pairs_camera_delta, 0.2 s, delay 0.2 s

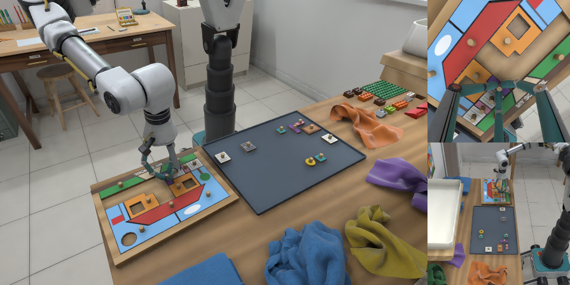R -135 97 728, -1 76 65, -71 -47 53, 8, tips 0 -9 198, 10 5 199, -9 6 199. Base. Camera 1288, -1 -77 -64

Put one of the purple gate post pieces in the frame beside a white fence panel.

position x=+2 y=-13 z=-9 grip=+6 thumb thumb_x=+0 thumb_y=-4 thumb_z=+0 index index_x=+3 index_y=+2 index_z=+0 middle middle_x=-3 middle_y=+1 middle_z=+0 | base forward=+0 left=+0 turn_left=+0.0
